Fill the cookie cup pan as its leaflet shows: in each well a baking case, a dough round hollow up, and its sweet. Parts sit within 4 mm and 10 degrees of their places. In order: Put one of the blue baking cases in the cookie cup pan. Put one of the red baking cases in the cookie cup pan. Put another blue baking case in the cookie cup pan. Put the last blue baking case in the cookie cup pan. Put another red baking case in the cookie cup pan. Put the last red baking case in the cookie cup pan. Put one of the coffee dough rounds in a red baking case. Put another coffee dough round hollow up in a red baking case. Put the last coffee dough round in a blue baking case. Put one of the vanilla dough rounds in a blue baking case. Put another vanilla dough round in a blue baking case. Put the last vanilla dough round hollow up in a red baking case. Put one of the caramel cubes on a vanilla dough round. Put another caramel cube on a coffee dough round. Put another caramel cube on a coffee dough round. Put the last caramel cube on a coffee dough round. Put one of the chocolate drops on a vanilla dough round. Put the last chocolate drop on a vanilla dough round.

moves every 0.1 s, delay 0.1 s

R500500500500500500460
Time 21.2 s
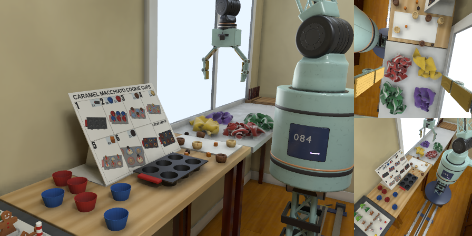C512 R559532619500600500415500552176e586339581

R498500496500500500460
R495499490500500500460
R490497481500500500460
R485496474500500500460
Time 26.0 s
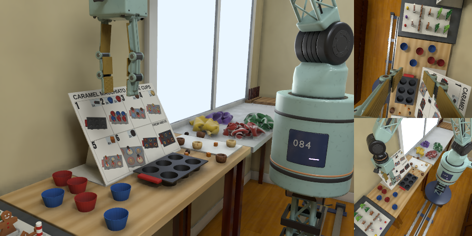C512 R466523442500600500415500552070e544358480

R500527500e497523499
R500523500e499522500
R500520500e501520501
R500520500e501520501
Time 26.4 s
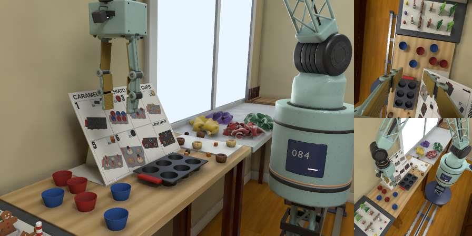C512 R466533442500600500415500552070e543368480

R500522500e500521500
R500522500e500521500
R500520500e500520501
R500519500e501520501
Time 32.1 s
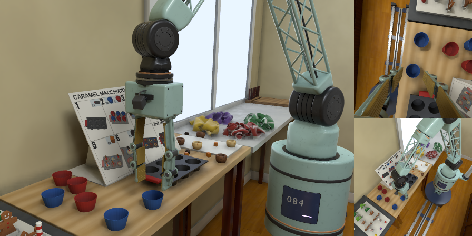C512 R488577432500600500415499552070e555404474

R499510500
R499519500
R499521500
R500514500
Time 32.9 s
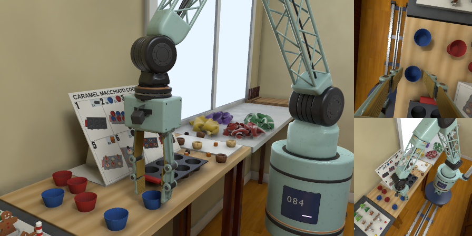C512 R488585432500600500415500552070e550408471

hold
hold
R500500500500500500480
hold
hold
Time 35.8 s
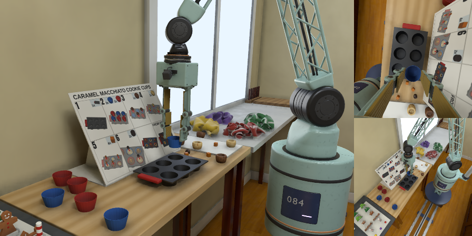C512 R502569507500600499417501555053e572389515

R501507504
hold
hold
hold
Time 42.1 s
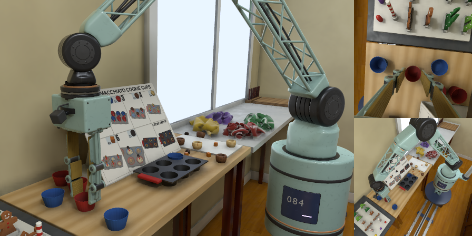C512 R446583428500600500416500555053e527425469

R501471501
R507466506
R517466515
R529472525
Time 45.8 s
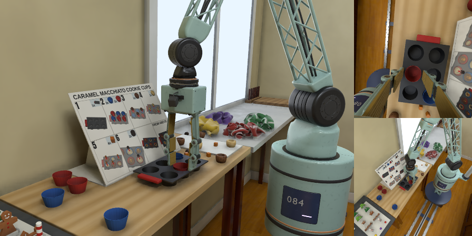C512 R507584483500600500416500555062e561396499

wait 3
R500494500
R499487500500500500508
R498479496
R494476490
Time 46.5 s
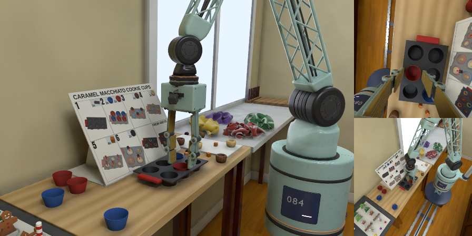C512 R507580483500600500416500555063e565393501

R487478476
R480485463
R474493452
R472498447
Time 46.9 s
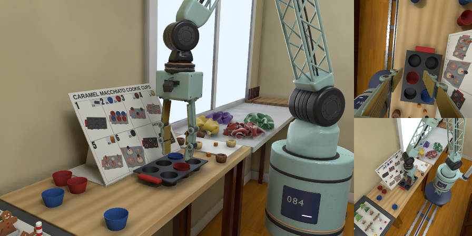C512 R501572471500600501417500555070e566394495

R470501445
R470501444
R470501444
R470501444
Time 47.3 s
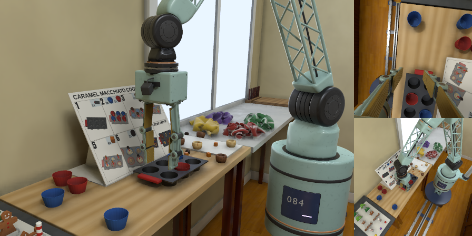C512 R489571447501600502417500555070e557401482

R470502444
R471502446
R474503450
R477504457
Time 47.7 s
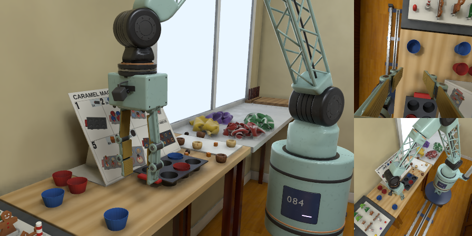C512 R477572424501600502417500555070e549410469

R481507465
R484510473
R490511483
R495511490
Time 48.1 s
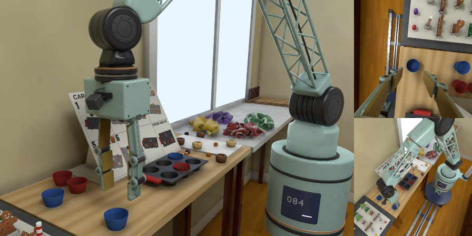C512 R469574410501600502417500555070e543416461

R499507496
hold
hold
hold
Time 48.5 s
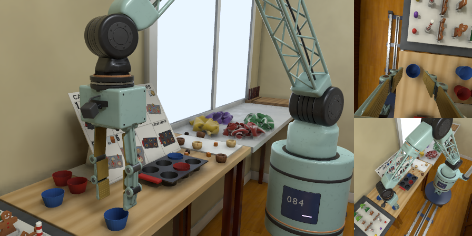C512 R469577408500600501416500555070e543417461

R499511500
R499520500
R500522500
R500514500
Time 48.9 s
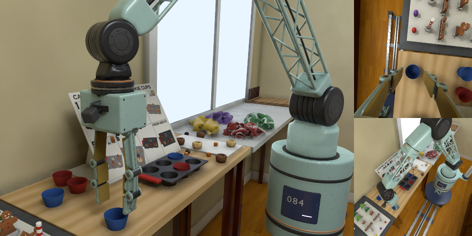C512 R468582408501600500416500555070e540420459

R500508500
R500504500
hold
hold
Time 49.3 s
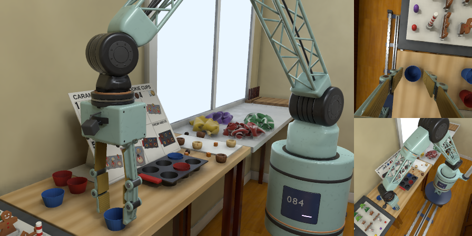C512 R469585408500600500416500555070e539421458

R500500500499500500480
hold
R500500500500500500500
hold
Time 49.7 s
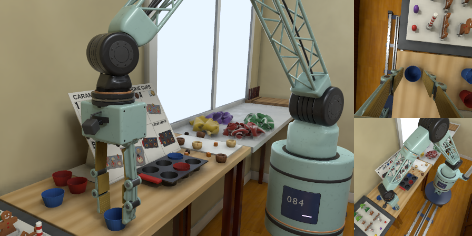C512 R469585408500600499416500555055e539420459

hold
hold
R500497500500500500495
R500491500
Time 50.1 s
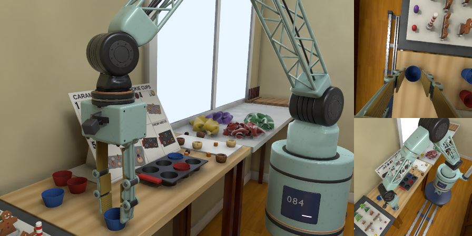C512 R469585408500600500416500555053e540420459

R500481501
R500472501
R504467507
R509466518
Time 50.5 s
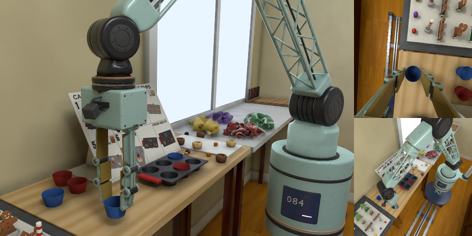C512 R469574409500600500416500555053e545415463

R516472533
R523482546
R527492554
R529497557
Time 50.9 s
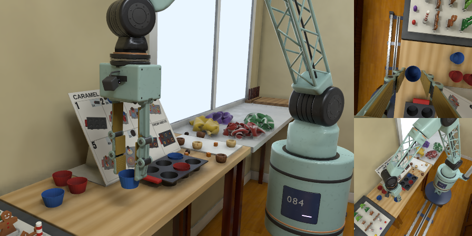C512 R478566428499600498416500555053e555404476

R529499557
R528500557
R527501553
R524503548
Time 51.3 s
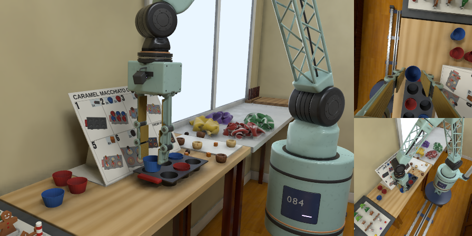C512 R489565452499600497416500555053e564396490

R520505541
R516507533
R512510523
R507511513
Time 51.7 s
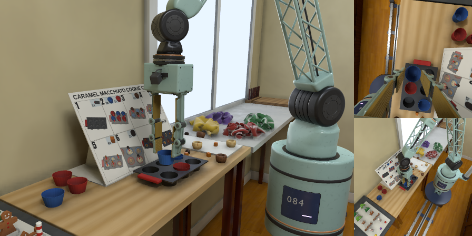C512 R497568466500600498416501555053e567393496

R503509506
hold
hold
hold
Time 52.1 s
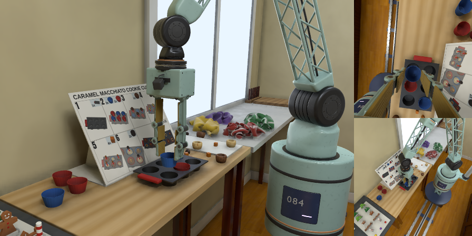C512 R497570468500600500416500555053e566394496

hold
R500511500
R500521500
R499527500
R500524500
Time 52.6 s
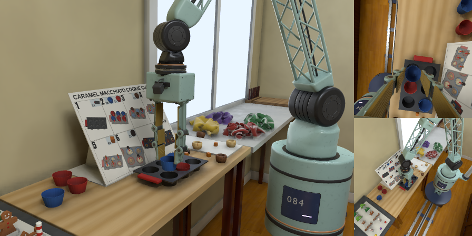C512 R497577468501600500416501555053e560397493

R500519500
R501513500
R501507500
R500504500500500500515
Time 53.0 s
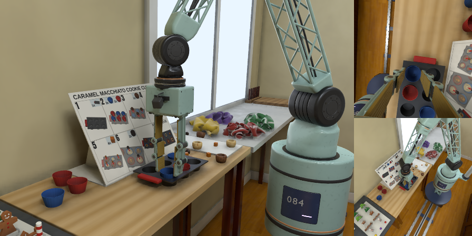C512 R497584468500600500416500555053e555400492

R500501500500500500509
hold
hold
hold
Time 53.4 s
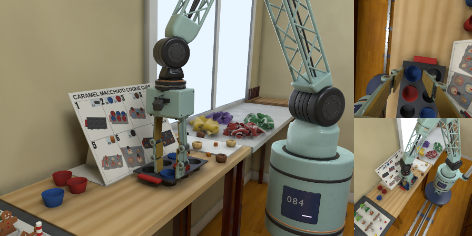C512 R497585468500600500416500555062e555400491

hold
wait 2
R500493500
R499486500500500500508
R496479498
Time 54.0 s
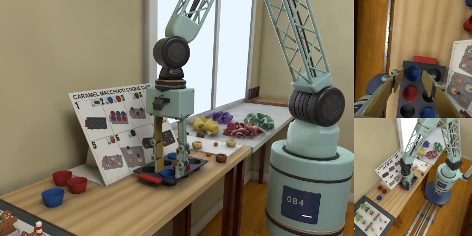C512 R497583468500600500416500555062e557398492

R490476495500502500500
R477478490500506500500
R463484484500509500500
R451493478500512499500
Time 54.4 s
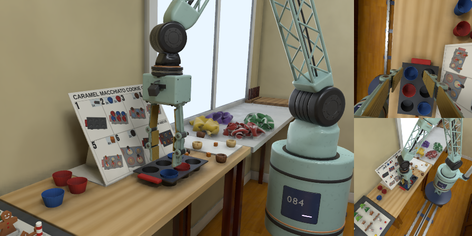C512 R490573465499600499420500560070e559398493

R446498475500515499500
R443501474500518500500
R443502473500519501500
R442502473500520502500
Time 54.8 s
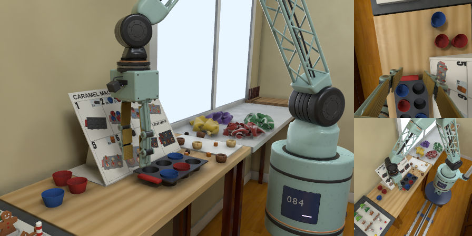C512 R468571454502600500436501577070e544407486

R442502474499520502500
R443501474499519503500
R445502475499518503500
R450504476499515503500
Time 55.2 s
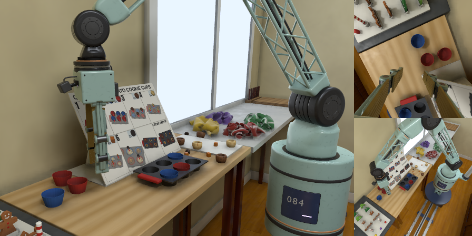C512 R444571442502600501461500592070e529420479

R455505480499512503500
R464507484499509503500
R472510488499506502500
R482511492499504502500
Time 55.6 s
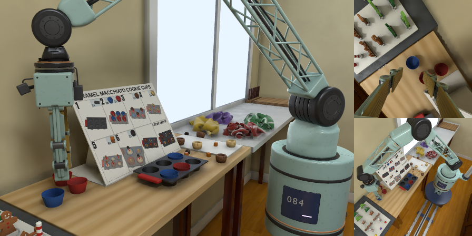C512 R427573434502600501476500597070e518431474

R490511496499503502500
R496507498
R498503499499500502500
R500501500
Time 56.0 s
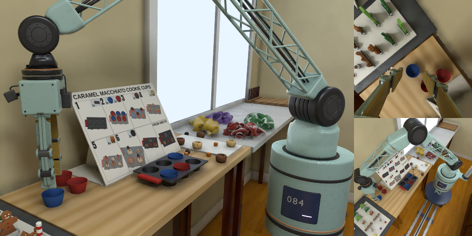C512 R423577432501600500480500598070e516434473

hold
hold
hold
R500510500
